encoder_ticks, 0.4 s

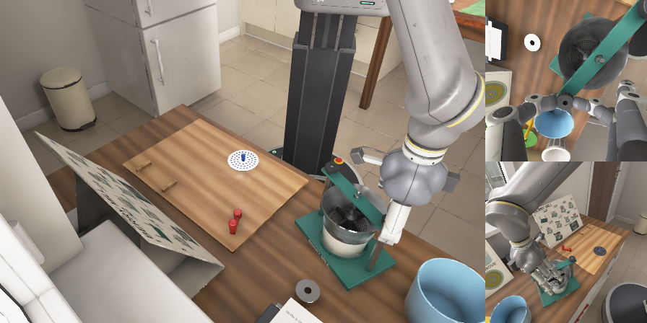R joints -1 66 22 66 -43 62 -154, 734 160 926, 0 0 -100, -97 26 0, 24, tips 0 -26 157, 30 103 173, 0 21 160, -30 95 176. Torso joints 902. Base. Camera 1193 -23 1461, -72 -16 -68, -22 98 -1
2035,2797,2303,2801,1562,2748,293,24,0,-26,157,30,103,173,0,21,160,-30,95,176,902,0,0,2048

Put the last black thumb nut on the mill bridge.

2034,2802,2302,2798,1562,2745,294,9,0,-20,155,30,108,170,0,10,155,-30,95,176,902,0,0,2048
